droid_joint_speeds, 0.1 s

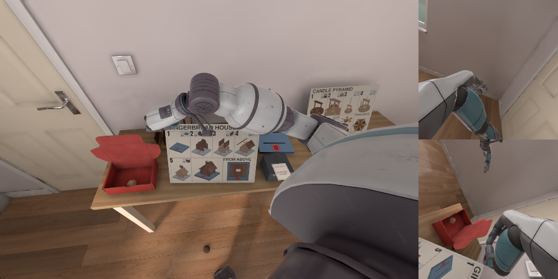R joints 46 54 -32 137 50 -64 -20, 577 -145 1095, 56 -8 -82, 30 95 12, 0, tips 24 48 135, 27 67 138, 9 54 86. L joints 6 16 22 141 -4 -79 90, 536 462 1076, 81 -12 -57, -14 -99 0, 119, tips 21 14 152, 30 -130 154, 6 -130 154. Torso joints 533. Base. Camera 136 -45 1507, 53 -38 -76, -58 -81 0

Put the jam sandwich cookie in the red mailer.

[0.00, 0.00, 0.00, 0.00, 0.00, 0.00, 0.00, 0.57, -0.025, -0.206, 0.044, -0.013, 0.193, 0.014, 0.000, -0.005, 0.020, 0.00, 0.00, 0.00, 0.00, 0.00, 0.00, 0.00, 0.00, 0.000, 0.000, 0.000, 0.000, 0.000, 0.000, 0.000, 0.000, 0.000, 0.000, 0.000, 0.000, 0.00]
